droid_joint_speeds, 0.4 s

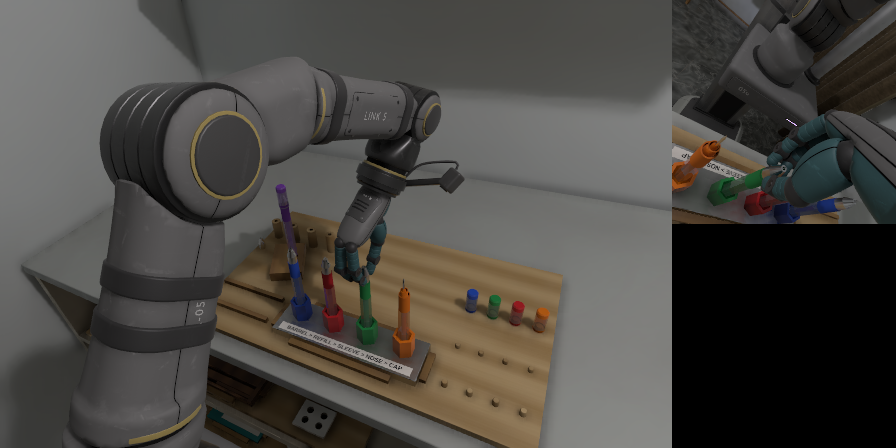R joints -6 27 -16 86 14 105 -171, 401 -22 959, 0 0 -100, -94 35 0, 8, tips 13 27 104, 20 48 105, 5 47 105. Torso joints 492. Base. Camera 23 -215 1354, 69 42 -59, 46 -89 -9

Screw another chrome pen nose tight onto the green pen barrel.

[0.13, -0.15, -0.16, 0.24, 0.56, -0.25, 0.84, 1.00, 0.001, 0.003, 0.000, 0.000, -0.003, 0.000, 0.000, -0.003, 0.000, 0.000, 0.000, 0.000, 0.000]
